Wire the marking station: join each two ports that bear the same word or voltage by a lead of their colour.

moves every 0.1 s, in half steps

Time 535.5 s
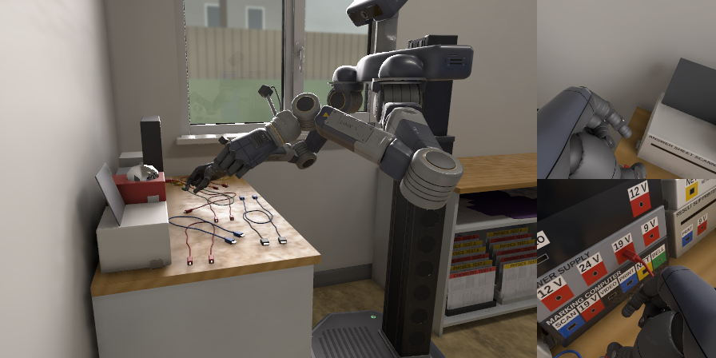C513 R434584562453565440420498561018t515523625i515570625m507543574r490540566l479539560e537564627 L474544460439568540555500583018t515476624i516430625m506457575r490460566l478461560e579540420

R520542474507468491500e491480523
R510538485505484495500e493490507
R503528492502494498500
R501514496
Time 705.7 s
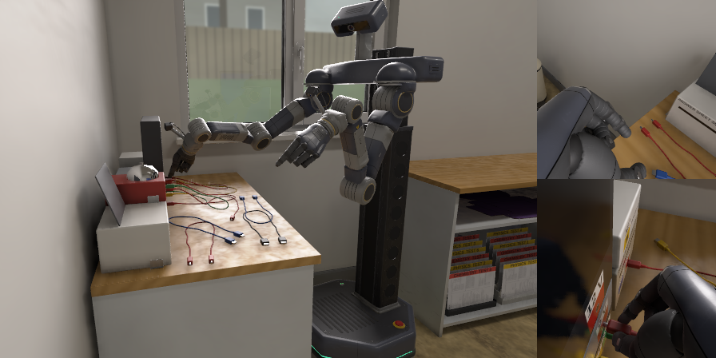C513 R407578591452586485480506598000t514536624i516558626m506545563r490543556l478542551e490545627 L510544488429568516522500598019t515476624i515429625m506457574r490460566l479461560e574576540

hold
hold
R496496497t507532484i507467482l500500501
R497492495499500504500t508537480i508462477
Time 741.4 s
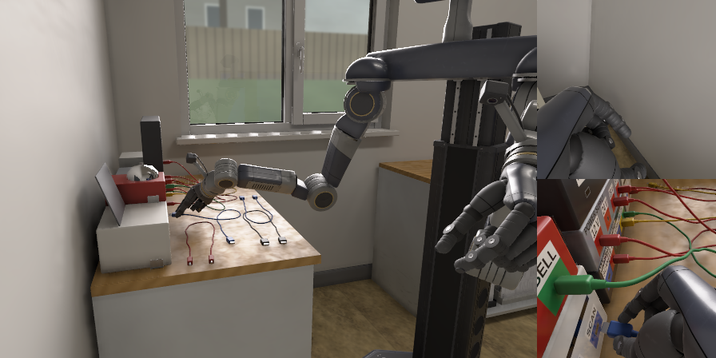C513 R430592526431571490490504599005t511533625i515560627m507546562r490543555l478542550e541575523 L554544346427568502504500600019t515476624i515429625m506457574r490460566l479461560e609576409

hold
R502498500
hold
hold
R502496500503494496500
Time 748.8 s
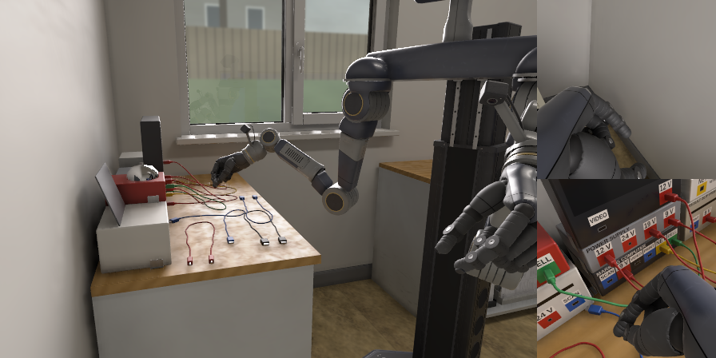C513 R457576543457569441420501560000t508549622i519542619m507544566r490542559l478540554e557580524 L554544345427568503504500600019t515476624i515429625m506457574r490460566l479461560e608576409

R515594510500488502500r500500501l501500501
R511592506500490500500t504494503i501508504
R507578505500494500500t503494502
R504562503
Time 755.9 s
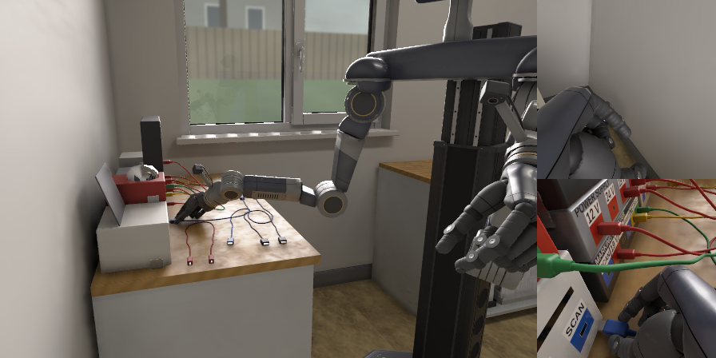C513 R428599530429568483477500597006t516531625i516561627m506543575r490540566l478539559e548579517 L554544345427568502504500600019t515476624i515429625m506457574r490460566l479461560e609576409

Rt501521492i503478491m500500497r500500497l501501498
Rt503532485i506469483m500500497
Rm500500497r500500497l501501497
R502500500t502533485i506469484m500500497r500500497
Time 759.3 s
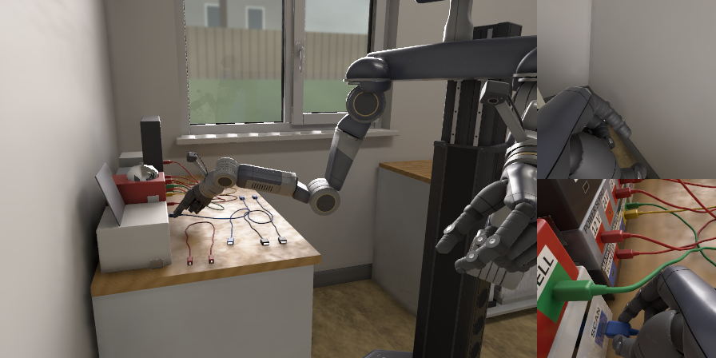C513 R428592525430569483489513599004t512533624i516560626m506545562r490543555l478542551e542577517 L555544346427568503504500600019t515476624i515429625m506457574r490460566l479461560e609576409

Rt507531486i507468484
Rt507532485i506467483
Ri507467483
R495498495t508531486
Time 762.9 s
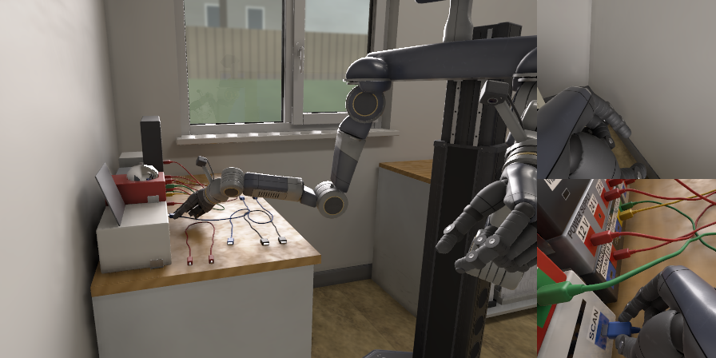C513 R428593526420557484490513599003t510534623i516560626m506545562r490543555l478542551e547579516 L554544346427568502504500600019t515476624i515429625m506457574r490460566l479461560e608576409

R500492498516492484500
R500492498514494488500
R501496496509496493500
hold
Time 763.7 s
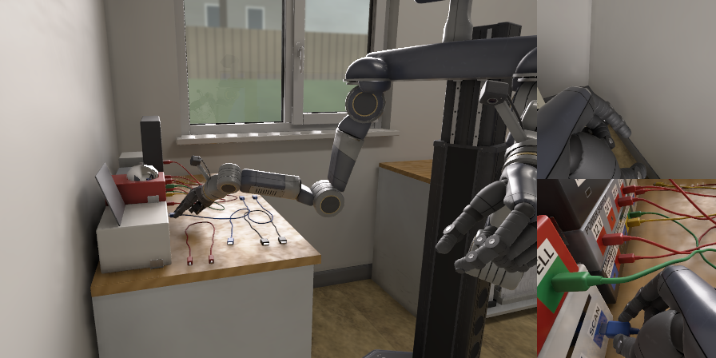C513 R428592525426566487487504599004t512534624i516560626m506545562r490543555l478542551e545578516 L554544345427568502504500600019t515476624i515429625m506457574r490460566l479461560e608576409

R500498502488500496500t506526490i505472488
R498498502492500497500t507529488i506469485
R498500500t508532486i507466483
R496500497498498500500
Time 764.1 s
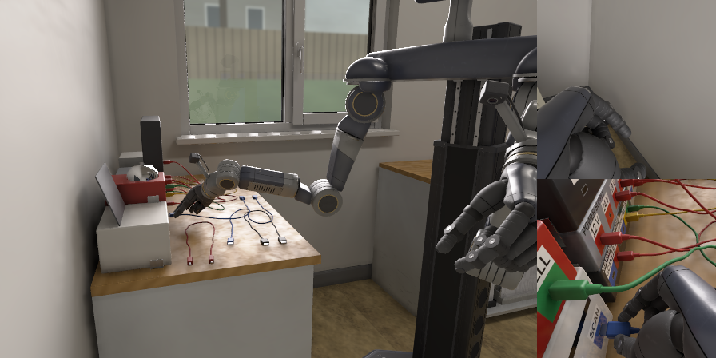C513 R428592526427567484487510599003t511534624i516560626m506545562r490543555l478542551e544578517 L554544346427568502504500600019t515476624i515429625m506457574r490460566l479461560e608576409

hold
R496498499498500500500t508532486
R494498497498502500500
hold
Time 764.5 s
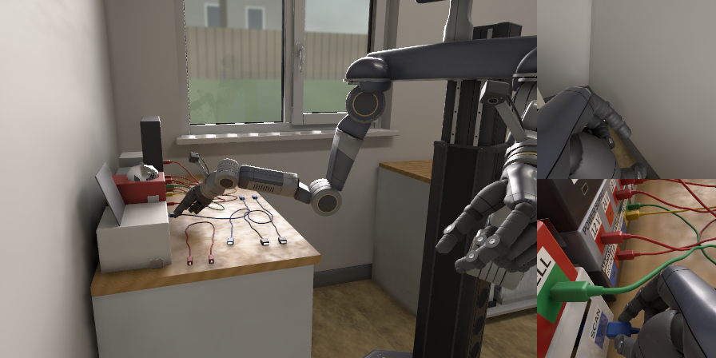C513 R428592526428567483487511599003t510534624i515560626m506545562r490543555l478542551e543578517 L555544346427568502504500600019t515476624i515429625m506457574r490460566l479461560e608576409

R496500497
hold
hold
R497500495500508500500t509537482i508461478
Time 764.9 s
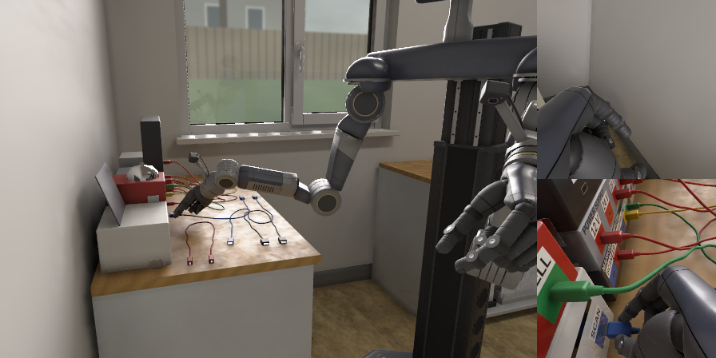C513 R428592526428567483488512599003t510534624i515560626m506545562r490543555l478542551e543577517 L555544345427568503504500600019t515476624i515429625m506457574r490460566l479461560e608576409

R497498492502514498500t510538481i509460477
R497498490498518498500t510539480
R495498489494520497500i508459476
R491498489492518497500
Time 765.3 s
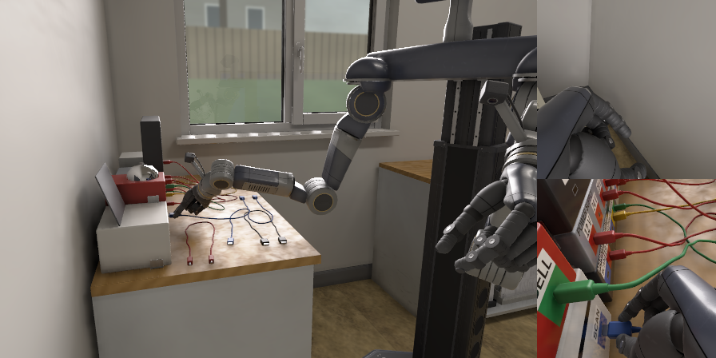C513 R428592525427568492501513599002t508536623i516560626m506545562r490543555l478542551e539576515 L554544346427568502504500600019t515476624i515429625m506457574r490460566l479461560e608576409

R489500488490512499500
R487500490488508500500
R485500492488506500500
R484500488490506501500
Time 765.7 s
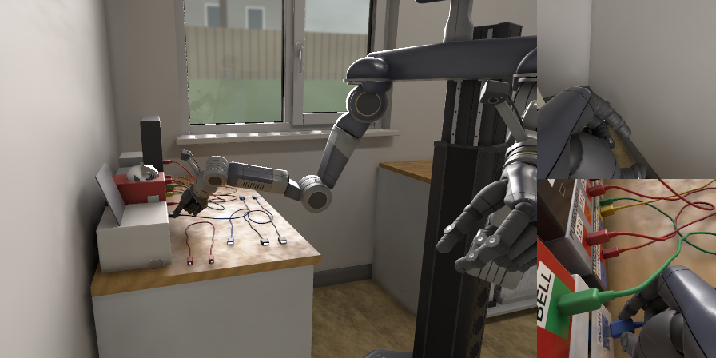C513 R427592525427568493510521597000t505540621i516563627m506545562r490543555l478542551e535574515 L555544346427568502504500600019t515476624i515429625m506457574r490460566l479461560e608576409

R486502486494506499500t514532483i508456475
R486500486494502499500
R485502488494500501500
hold
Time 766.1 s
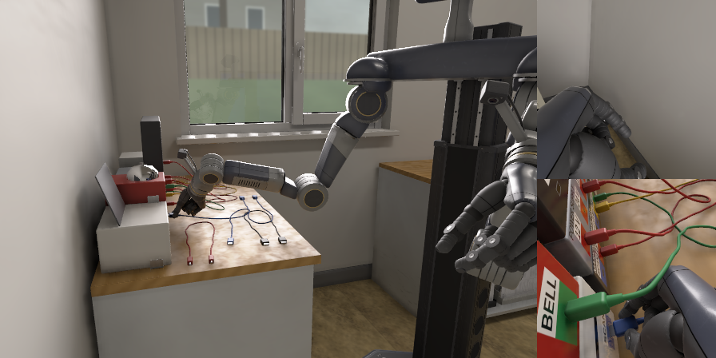C513 R425592524428569493515525596000t503544619i517565627m506545562r490543555l478542551e532573514 L555544346427568503504500600019t515476624i515429625m506457574r490460566l479461560e608576409

hold
R495498491
R495496491t518527487
hold
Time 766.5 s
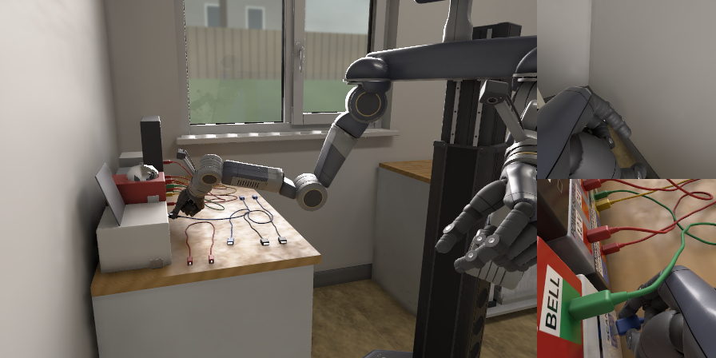C513 R425593524428569493515525596000t502545619i517565627m506545562r490543555l478542551e532573514 L554544346427568502504500600019t515476624i515429625m506457574r490460566l479461560e608576409

hold
hold
hold
hold
hold
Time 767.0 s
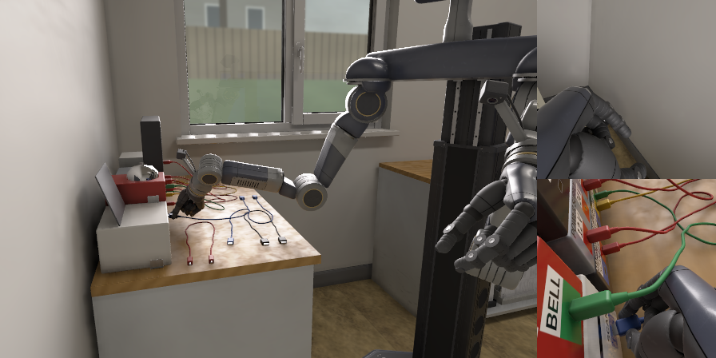C513 R425593524428569493515525596000t502545619i517565627m506545562r490543555l478542551e532573514 L554544346427568502504500600019t515476624i515429625m506457574r490460566l479461560e608576409

hold
R499498496t515522490i505462482
R502500500500500500500t506509497i501484495
Rt500499500i500501500
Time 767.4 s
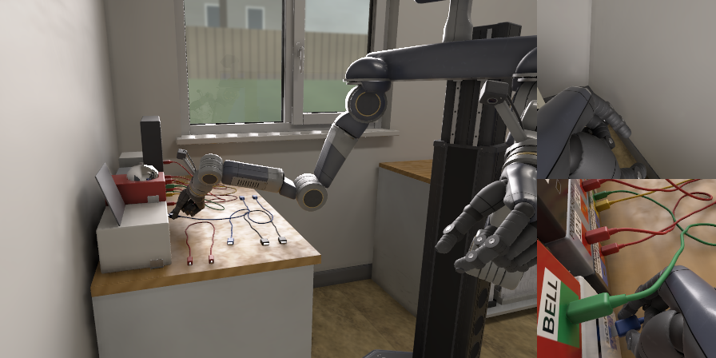C513 R425593524428569493515525596000t501544619i517564627m506545562r490543555l478542551e532573514 L554544345427568502504500600019t515476624i515429625m506457574r490460566l479461560e608576409

Rt500499500i499503500
R500500498t501497500i500503500
R500498502t501496500i499503499
R501498506t507486503i499505499m500499505r500499502l500500502
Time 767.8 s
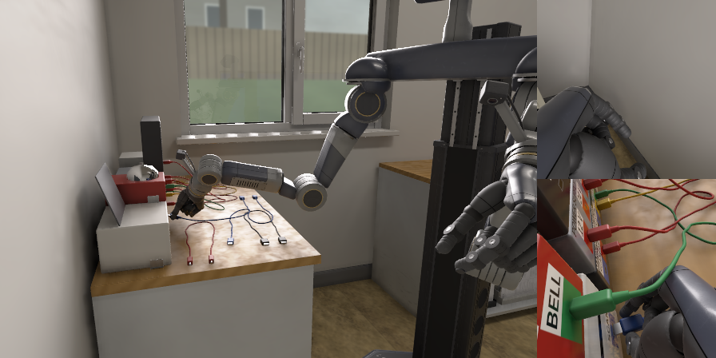C513 R424593524428569493514525596002t501540619i516569627m506545562r490543556l478542551e532573514 L554544345427568502503500600019t515476624i515429625m506457574r490460566l479461560e609576409

R505498509502498502500t512484505i499503499m500498507r500498506l501498505
R513504510509484511500t511488504i499499499m500498508r500498504l500498503
R521508511517466523500t507495502m500500506r500498506l501498505
R528512514521456527500t504498501i500497500m500501505r500499505l500500503
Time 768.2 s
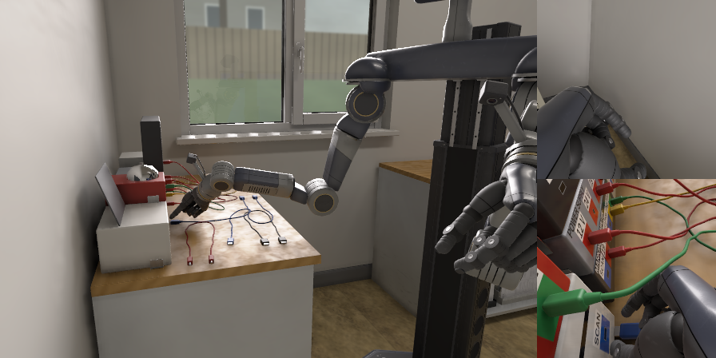C513 R427594526422561486496517598015t513526624i515570625m506543571r490541562l478540556e541577515 L554544346427568503504500600019t515476624i515429625m506457574r490460566l479461560e608576409

R529510512522454529500i500498500m500500502
R525508509521460527500m500500502l500500502
R519506507515468522500t501500500r500500502l501499502
R510502503508482513500
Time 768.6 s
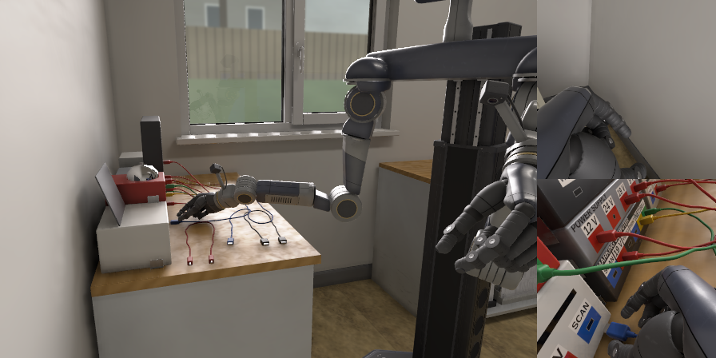C513 R431596528419551471467501594015t515526624i515568626m507543574r490540566l479539559e559582514 L554544345427568503504500600019t515476624i515429625m506457574r490460566l479461560e608576409

Rr500500501
hold
hold
R498494500504508488500t500496500i500503500
R494492497507518477500
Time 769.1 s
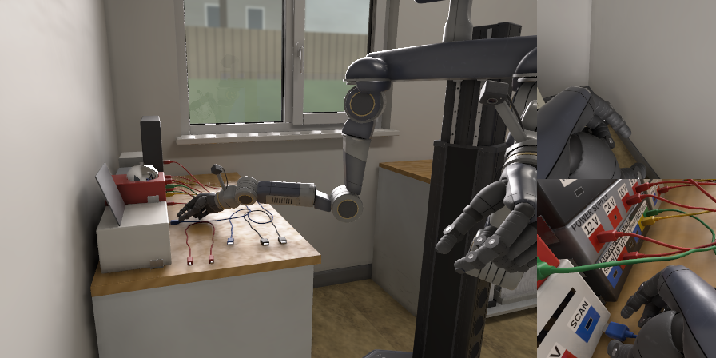C513 R431596528420553473469501595016t515525624i515569626m507543574r490540566l479539559e558582514 L554544345427568502504500600019t515476624i515429625m506457574r490460566l479461560e608576409

R493490493508520471500t500497500e445488519
R495490493508520473500
R498492498504512482500
R500496500501504494500
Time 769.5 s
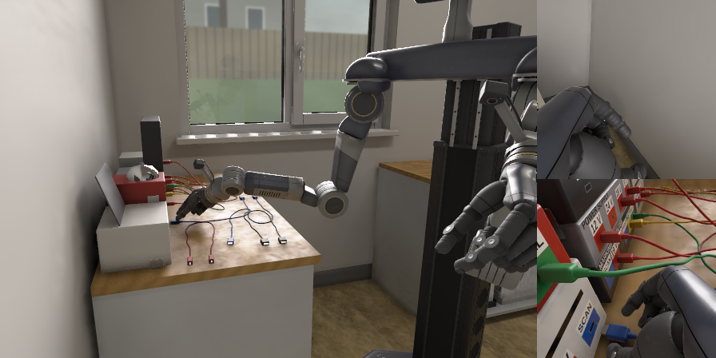C513 R430594527428568486481500598020t515522624i515571626m506543574r490540566l479539559e548579517 L554544345427568502504500600019t515476624i515429625m506457574r490460566l479461560e608576409

hold
R502498500
Rt500505500i499495500
R500504502500498500500t500506500
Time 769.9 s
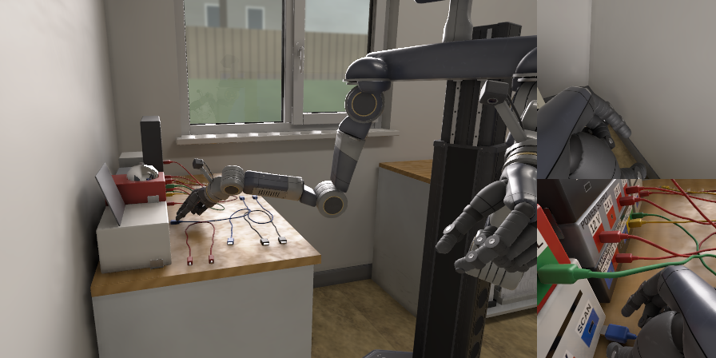C513 R430595527428568486482500598017t515524624i515569626m506543574r490540566l479539559e548579517 L554544345427568502504500600019t515476624i515429625m506457574r490460566l479461560e608576409

R497510504500496500500i500494500
R497514504t500505500i501493500
R498516502t500504500i501494500
R500514502t500504500i501494500
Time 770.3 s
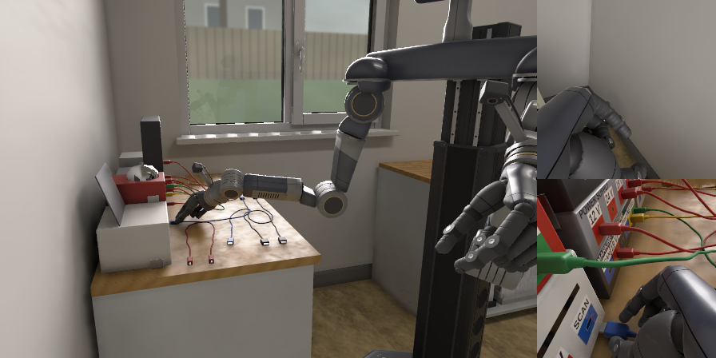C513 R429598528428568485480500598007t515530624i516562626m507543574r490540566l479539559e548579517 L554544346427568502504500600019t515476624i515429625m506457574r490460566l479461560e608576409

R502512500t500504500i500494500
R502508500t500501499i500497499
Rt501512496i502486495m500500499r500500498l500500499
R502500500502498500500t502524491i504476489m500500497r500500497l500500497
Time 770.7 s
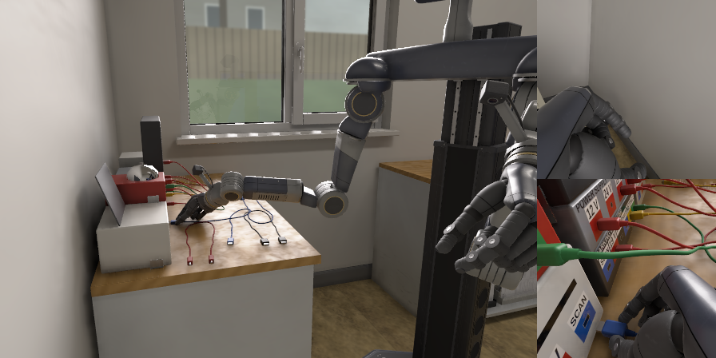C513 R429599528428568485480500598005t516531624i516559626m507543574r490540565l479539559e548579517 L554544345427568502504500600019t515476624i515429625m506457574r490460566l479461560e608576409

Rt503532486i506470484
R502500500500500500500m500500497r500500497l501500497
R500500500t504530487i498471485m500500497r500500497l501501498
Ri503470484m500500497l501501498
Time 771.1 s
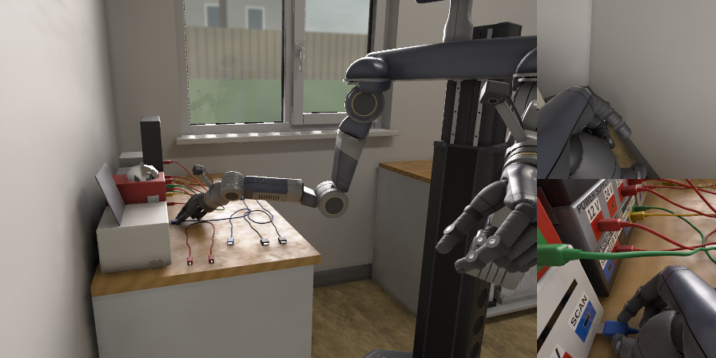C513 R429599528428568485480500598003t513533623i517559625m507543569r490540562l479540555e548579517 L554544345427568502504500600019t515476624i515429625m506457574r490460566l479461560e608576409

Rm500500497r500500497l500500498
R502500500
R506494501m500500497r500500497l500500498
R510486499500502500500
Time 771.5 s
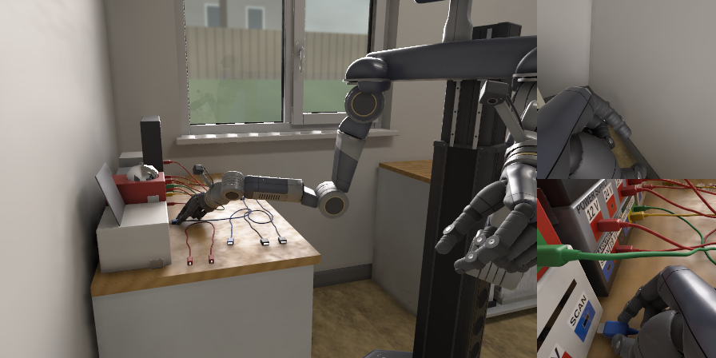C513 R430599528428568485480500598003t513533624i516559625m507543566r490540559l479540553e549579517 L554544345427568502504500600019t515476624i515429625m506457574r490460566l479461560e608576409

R513472496498508500500
R512466489498514500500m500501498r500501498l500501499
R508470489498514500500
R505482493498510500500
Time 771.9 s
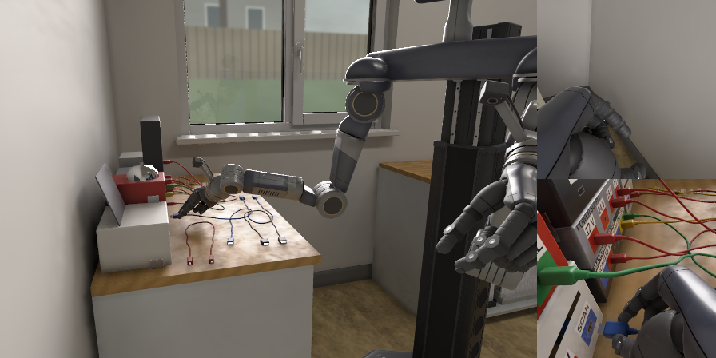C513 R431593526428568491488502599004t513533624i516559625m507544564r491541557l479541552e547579516 L554544345427568502504500600019t515476624i515429625m506457574r490460566l479461560e608576409

R502490498m500501498r499501499l500501499
R502496500
hold
Rr500502499
R502500500498500500500
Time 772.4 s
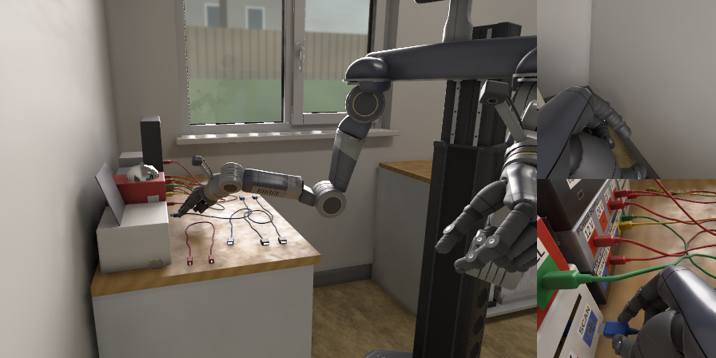C513 R432592526428568491490502599004t513533624i516559625m507545562r490542556l478542551e546579516 L554544345427568502504500600019t515476624i515429625m506457574r490460566l479461560e608576409

R498500502492498501500
R494500501490498503500
R494500501492498503500
R494500499
